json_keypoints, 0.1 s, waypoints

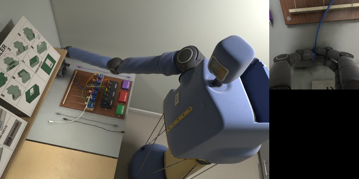R 898 -684 3, 0 0 -100, 35 94 0, 5, tips 0 -15 159, 15 12 161, -15 12 160. Base. Camera 511 478 1557, -13 -54 -83, -99 5 12
{"arm": {"points": [898.5, -683.6, 122.8, 893.8, -695.7, 2.9, 902.5, -672.3, 2.8], "thumb": [0.0, -15.2, 158.8], "index": [15.2, 12.4, 160.5], "middle": [-15.2, 12.0, 160.3]}, "base": [0.0, 0.0, 0.000]}

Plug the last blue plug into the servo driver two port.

{"arm": {"points": [898.8, -683.7, 123.0, 894.7, -693.6, 3.1, 901.9, -675.0, 3.0], "thumb": [0.0, -10.3, 156.4], "index": [15.2, 8.0, 158.8], "middle": [-15.2, 7.7, 158.6]}}
